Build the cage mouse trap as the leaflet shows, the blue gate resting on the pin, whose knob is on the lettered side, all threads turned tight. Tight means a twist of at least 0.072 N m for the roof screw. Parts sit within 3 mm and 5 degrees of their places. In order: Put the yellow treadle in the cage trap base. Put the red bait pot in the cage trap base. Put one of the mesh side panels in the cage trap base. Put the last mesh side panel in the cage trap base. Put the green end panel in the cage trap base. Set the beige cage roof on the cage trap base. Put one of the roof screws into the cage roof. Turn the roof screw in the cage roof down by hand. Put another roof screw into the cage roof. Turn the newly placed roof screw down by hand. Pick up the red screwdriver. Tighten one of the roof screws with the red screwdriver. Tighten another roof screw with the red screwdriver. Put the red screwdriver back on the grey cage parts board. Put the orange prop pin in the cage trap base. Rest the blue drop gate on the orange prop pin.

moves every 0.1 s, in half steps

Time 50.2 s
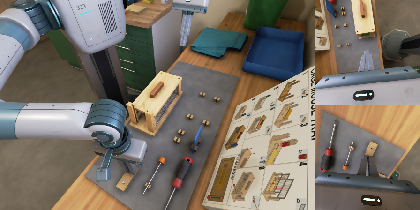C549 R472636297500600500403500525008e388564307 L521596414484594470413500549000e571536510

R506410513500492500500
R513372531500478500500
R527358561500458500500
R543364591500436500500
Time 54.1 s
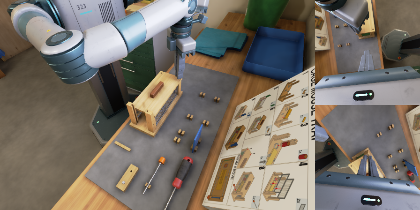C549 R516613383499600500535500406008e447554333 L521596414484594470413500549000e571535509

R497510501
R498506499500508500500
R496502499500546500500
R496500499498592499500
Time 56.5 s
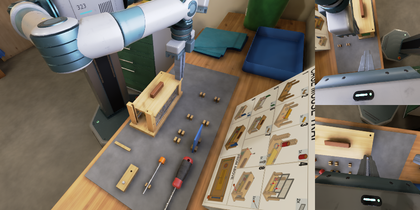C549 R516614383500600500560500580008e446546334 L521596414484594470413500549000e571535509

R496500500498648499500
R496500500500648500500
R496500500500648500500
R496500500500648500500
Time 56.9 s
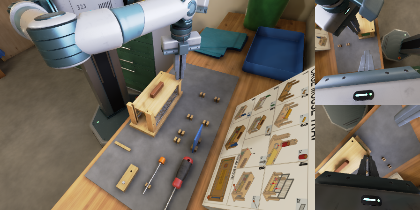C549 R516614383500600500600500509008e446543334 L521596414484594470413500549000e571535509

R496500500500648500500
R496500500500616500500
R496500500500570500500
hold
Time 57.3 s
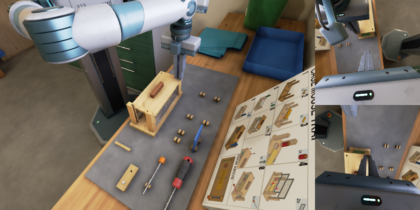C549 R516614383500600500583500444008e446540334 L521596414484594470413500549000e571535509

hold
hold
hold
R497500501499452502510
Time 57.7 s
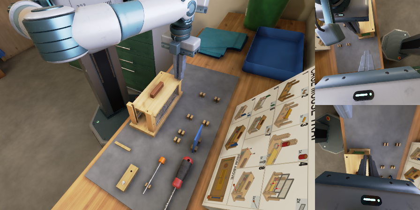C549 R516614383500600500580500441008e446540334 L521596414484594470413500549000e571535509

R497500501499404502506
R497500501500366500500
R498498499500352500500
R496500499500350500500
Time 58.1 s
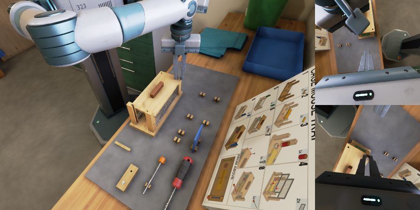C549 R516615383500600500599500487014e446543334 L521596414484594470413500549000e571535509

R498500499500348500500
R498500499500348500500
R497500501500348500500
R497500501502348501500
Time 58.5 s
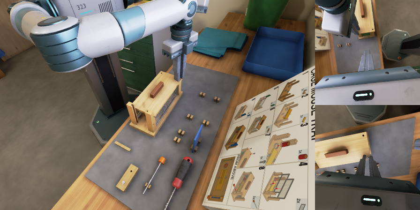C549 R516615383500600499568501574014e447546334 L521596414484594470413500549000e571535509

R497498501502348501500
R498498499500348500500
R497498501500348500500
R497498501501348498500
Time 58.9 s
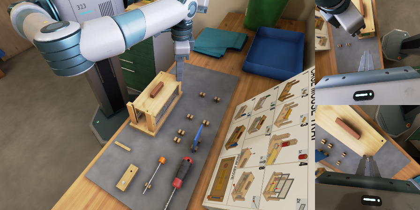C549 R516615383500600499489501599014e447549334 L521596414484594470413500549000e571535509

R497498501502348501500
R496498500500350500500
R496498499500350500500
R497498501500348500500
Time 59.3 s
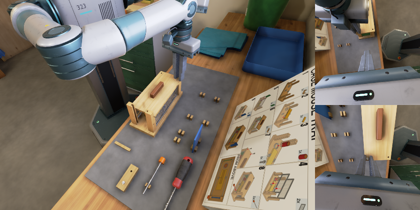C549 R516615383500600499418500557014e447551333 L521596414484594470413500549000e571535509

R498498499500348500500
R497498501500348500500
R497500501500348500500
R496500500500348500500
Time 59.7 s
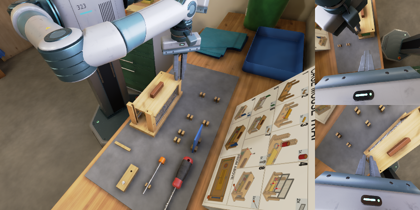C549 R516615383500600499403500475014e447552333 L521596414484594470413500549000e571535509

R496498500500348500500
R496498499500348500500
R498498499500350500500
R498498499500356500500
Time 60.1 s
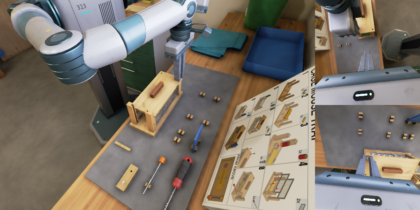C549 R516615383500600500455500411014e447554333 L521596414484594470413500549000e571535509

R497498501500426500500
R497498501500518500486
R497498501500596500500
R497498501500636500500
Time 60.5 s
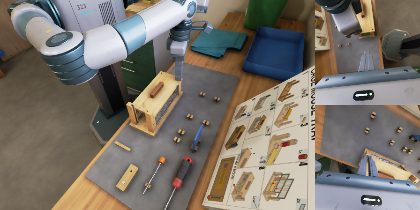C549 R516615383500600500476500403008e447554333 L521596414484594470413500549000e571535509

R497498501500648500500
R497498501500650500500e503488503
R497498501500652500500
R497498501500652500500
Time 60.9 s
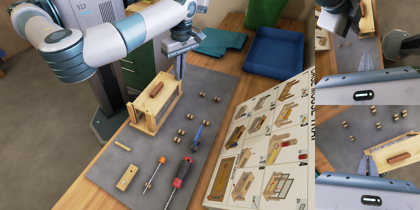C549 R516615383500600500408500461008e447552333 L521596414484594470413500549000e571536509

R496498499500652500500
R496498499500652500500
R496498500500652500500
R496498500500652500500
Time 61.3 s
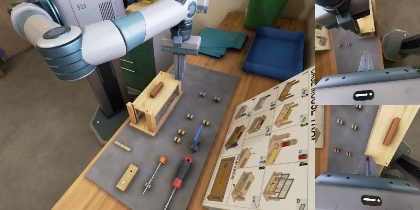C549 R516615383500600500410500544008e447551333 L521596414484594470413500549000e571536509

R496498500500652500500
R496498500500650500500
R496498500500652500500
R496498500500652500500
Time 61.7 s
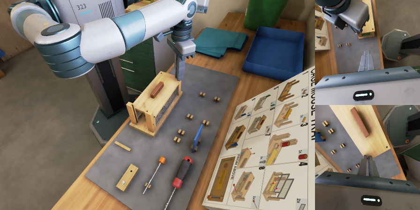C549 R516615383500600500474500596008e447549333 L521596414484594470413500549000e571535509

R496498500500652500500
R496498500500652500500
R497498501500652500500e504482506
R497498501500652500500
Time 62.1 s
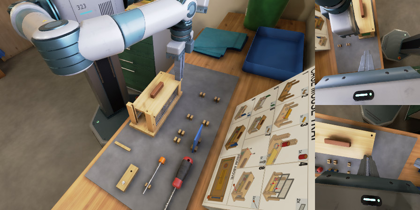C549 R516615383500600500556500583008e446547333 L521596414484594470413500549000e571535509

R497498501500652500500
R497498501500652500500
R497498501500652500500
R497498501500652500500
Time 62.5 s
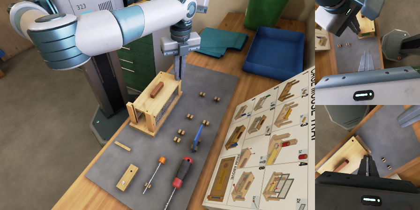C549 R516615383500600500599500513008e446544334 L521596414484594470413500549000e571536509

R497498501500650500500e503466510
R497498501500622500500e503452514
R497498501500576500500
hold
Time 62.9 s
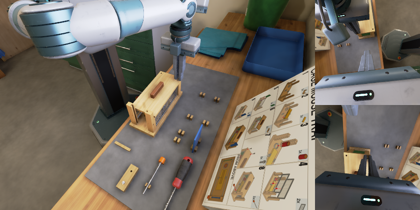C549 R516615383500600500583500445008e446537335 L521596414484594470413500549000e571536509

hold
hold
hold
R498498499500452500510
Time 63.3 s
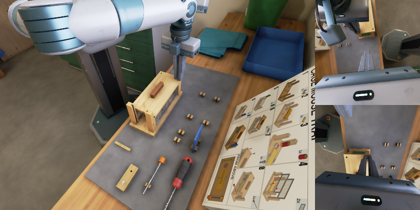C549 R516615383500600500581500441008e446536335 L521596414484594470413500549000e571536509

R498498499500406500506
R498498499500366500500
R498498499500354500500
R497498501500350500500
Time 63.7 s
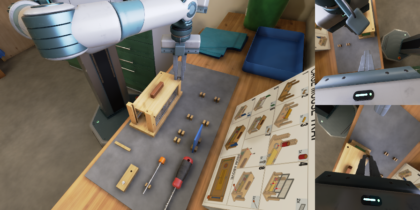C549 R516615383500600500599500487014e446539335 L521596414484594470413500549000e571536509

R497498501500348500500
R497498501500348500500
R497498501500348500500
R496500500500348500500
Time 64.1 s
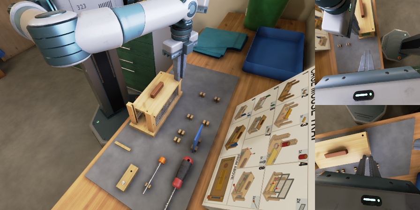C549 R516615383499600499568501574014e447543334 L521596414484594470413500549000e571536509

R497498501500348500500
R498498499500348500500
R498498499502350501500
R497498501502350501500
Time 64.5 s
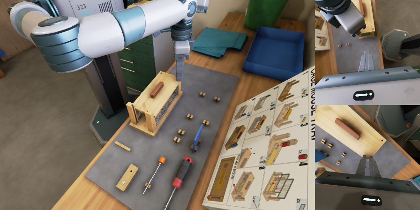C549 R516615383500600499489501599014e447546334 L521596414484594470413500549000e571536509

R497498501502348501500
R496498500500348500500
R496498499500348500500
R497498501500348500500e502508501
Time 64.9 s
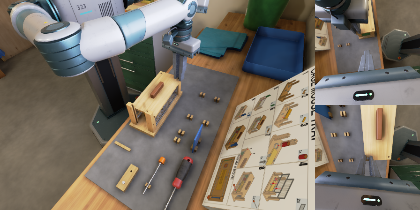C549 R516615383499600499418500557014e447549333 L521596414484594470413500549000e571536509

R497498501500348500500
R497498501500348500500
R497498501502348501500
R496498499502350501500
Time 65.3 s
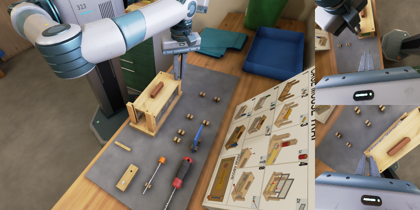C549 R516615383500600499403500475014e447550333 L521596414484594470413500549000e571536509

R496498499500350500500
R498498499500348500500
R497498501500348500500
R497498501500354500500
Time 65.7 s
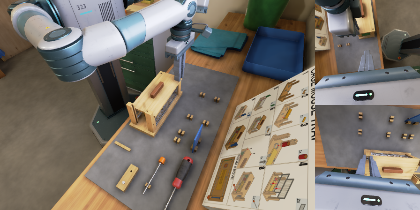C549 R516615383500600500455500411014e447552333 L521596414484594470413500549000e571536509

R497500501500426500500
R497500501500518500486
R497498501500596500500
R496498499500636500500
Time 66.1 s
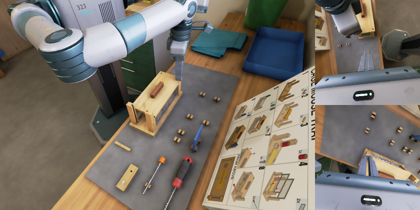C549 R516615383500600500468500405008e447552333 L521596414484594470413500549000e571536509

R498498499500648500500
R497498501498652499500
R497498501498652499500e501486503
R497498501498652499500
